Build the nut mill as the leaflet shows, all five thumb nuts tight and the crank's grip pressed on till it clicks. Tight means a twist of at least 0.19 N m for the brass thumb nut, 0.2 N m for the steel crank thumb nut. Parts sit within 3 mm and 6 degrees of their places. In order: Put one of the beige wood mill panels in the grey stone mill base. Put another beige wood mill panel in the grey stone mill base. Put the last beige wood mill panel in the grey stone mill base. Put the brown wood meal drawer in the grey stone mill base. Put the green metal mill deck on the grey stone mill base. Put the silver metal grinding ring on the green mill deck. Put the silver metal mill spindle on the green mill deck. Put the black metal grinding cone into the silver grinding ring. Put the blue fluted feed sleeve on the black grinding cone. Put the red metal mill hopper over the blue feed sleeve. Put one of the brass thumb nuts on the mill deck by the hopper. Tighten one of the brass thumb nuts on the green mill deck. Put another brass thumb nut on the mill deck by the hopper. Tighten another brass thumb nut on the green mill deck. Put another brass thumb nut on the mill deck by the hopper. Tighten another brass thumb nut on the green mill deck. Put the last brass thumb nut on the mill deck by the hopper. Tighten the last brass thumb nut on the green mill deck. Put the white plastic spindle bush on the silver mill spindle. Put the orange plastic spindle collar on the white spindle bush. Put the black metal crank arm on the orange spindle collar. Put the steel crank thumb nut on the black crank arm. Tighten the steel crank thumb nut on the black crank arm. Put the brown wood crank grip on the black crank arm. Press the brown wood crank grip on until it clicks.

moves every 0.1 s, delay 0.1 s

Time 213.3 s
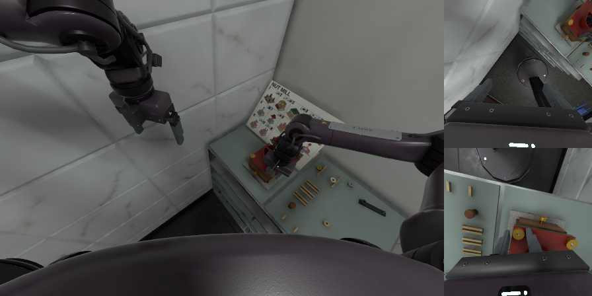C555 R556662322500600499413500550034e612564284 L459582312500600500596500470110e402499263

R499499499501445500500
R500500498500448500466
R500499499500468500500
R500499499500489500500
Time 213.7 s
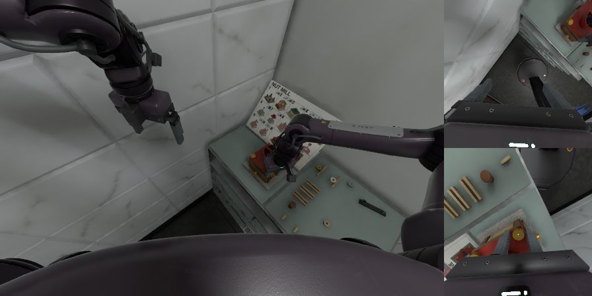C555 R556662322500600500403500475034e612561286 L459582312500600500596500470110e403499263

hold
hold
hold
hold
hold
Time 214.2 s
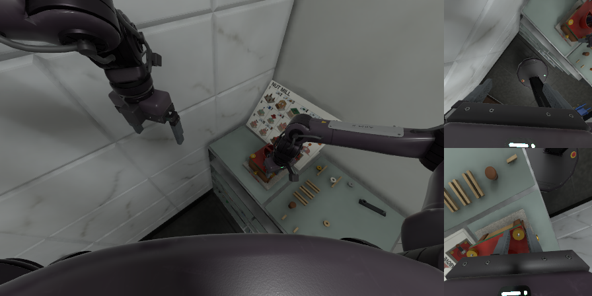C555 R556662322500600500404500471034e612561286 L459582312500600500596500470110e403499262

hold
hold
R500499499500504500500
R500499499500522500500
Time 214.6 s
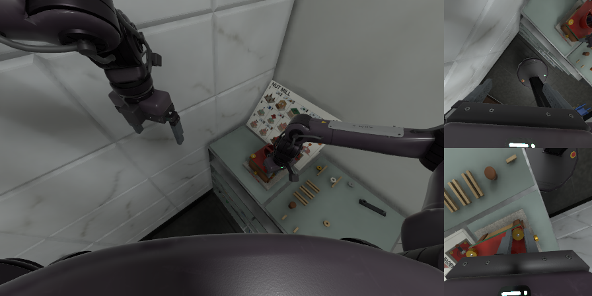C555 R556662322500600500404500472024e612561286 L459582312500600500596500470110e403499263

R500499499500542500500e498504501
R500499499500551500500
R500499499500553500500
R501499499500553499500
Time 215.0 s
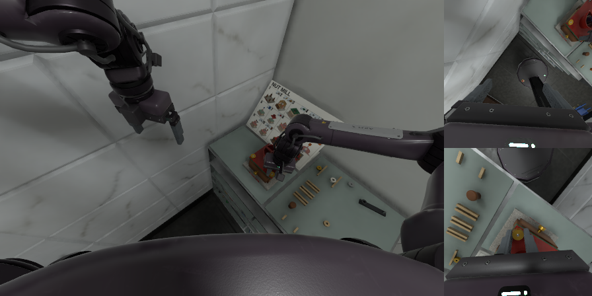C555 R556662322500600500406500533024e612562285 L459582312500600500596500470110e403499262

R501499499500553499500e498505501
R501499499500553500500
R501499499500553500500
R501499499500553499500
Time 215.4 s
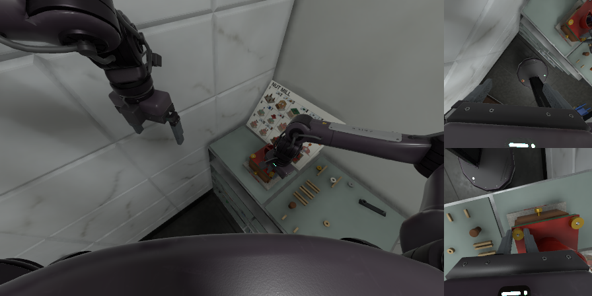C555 R556662322500600500459500591024e613565284 L459582312500600500596500470110e403499262

R501499499500553499500e498505501
R501499499500553500500
R501499499500553500500
R501499499500553500500e499504500
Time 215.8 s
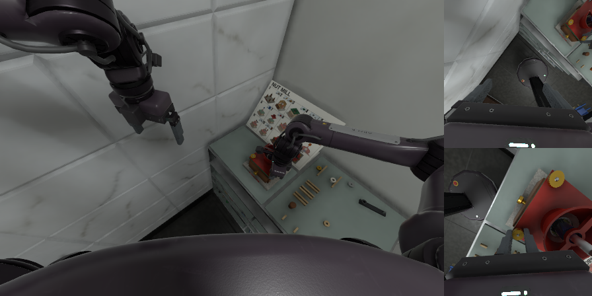C555 R556662322500600500537500593024e613568283 L459582312500600500596500470110e403499262

R501499499500554500500
R500499499500554500500
R499499500500552500500
R500499500500545500500
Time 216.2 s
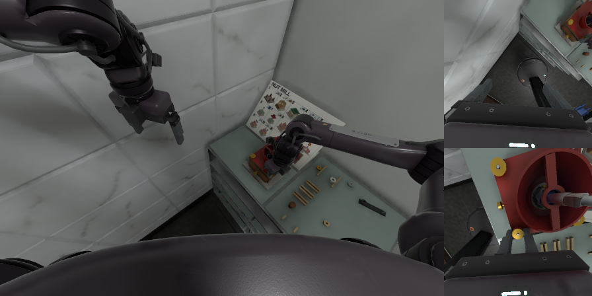C555 R556662322500600500592500539024e613570282 L459582312500600500596500470110e402499263

R500500500500537500500e499501501
R500500500500527500500
R500500499500518500500
R500499498500509500500
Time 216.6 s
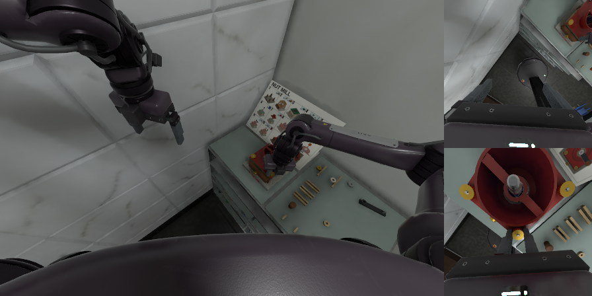C555 R556662323500600500599500490023e613571282 L459582312500600500596500470110e403499263

hold
hold
hold
R500499499500500499510
hold
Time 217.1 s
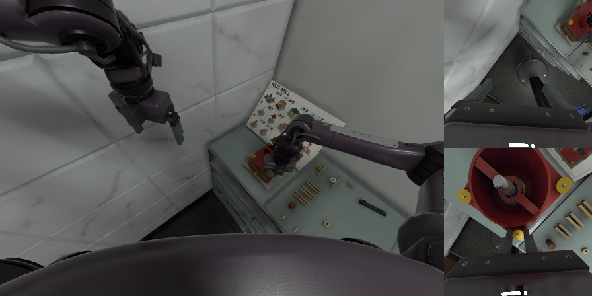C555 R556662322500600500599500486023e613571281 L459582312500600500596500470110e403499262

hold
hold
hold
hold
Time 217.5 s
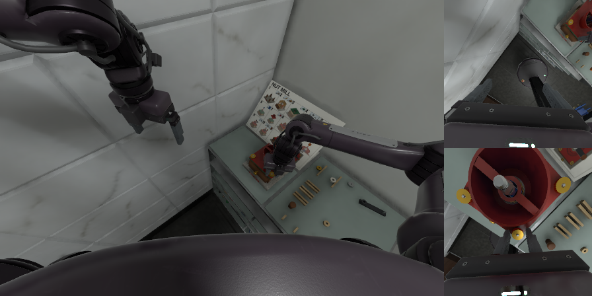C555 R556662323500600500599500486033e613571282 L459582312500600500596500470110e402499263

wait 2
R500487499e501489503
R503475499e504477503
R514468503500496500500e508470498
R527467506500491500505e512469491
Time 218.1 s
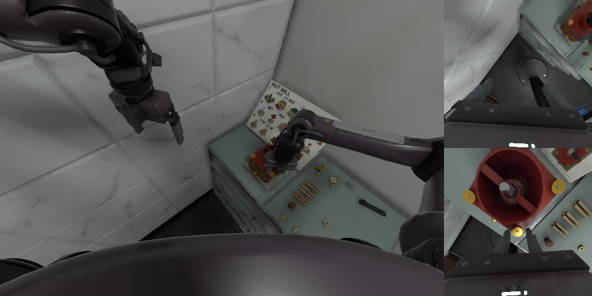C555 R557657323500600500599500486033e614566282 L459582312500600500596500470110e402499262

R542473511500487500500e516473482
R553482514500483500500e515483479
R558486515500482500500e513488480
R559487515500482500500
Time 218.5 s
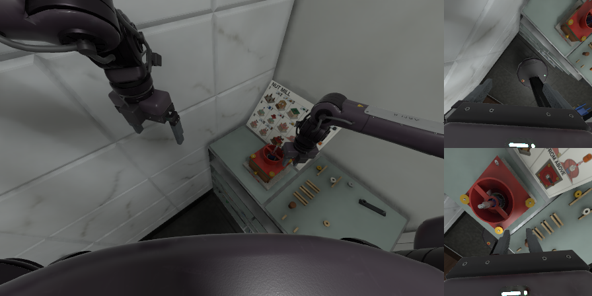C555 R574646328500600500600500505038e621555275 L459582312500600500596500470110e403499263

R558487516500481500500
R558489516500481499500
R558491516500481499500
R557494515500481499500e497494505
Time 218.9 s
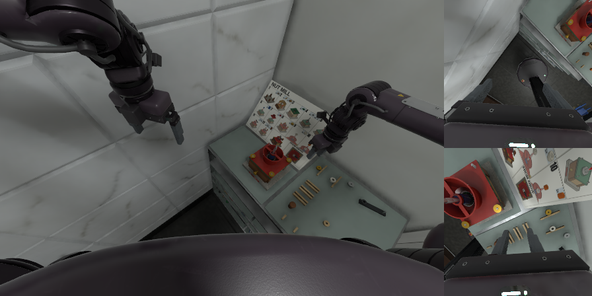C555 R600641335499600500595501532038e624553268 L459582312500600500596500470110e402499263

R553500514500483499500e494491511
R546507513501485499500
R531525508501490499500
R516544503500494499500
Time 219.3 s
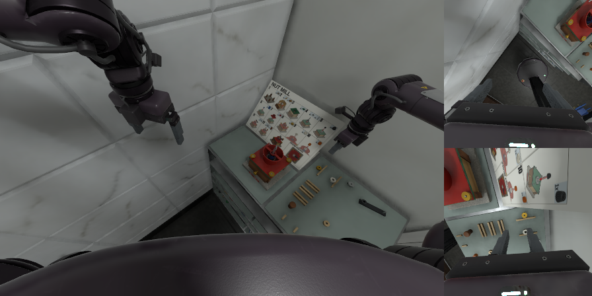C555 R623641342499600500583501555038e622550271 L459582312500600500596500470110e402499263

R505555500
R500558500
R497552499
R497543498
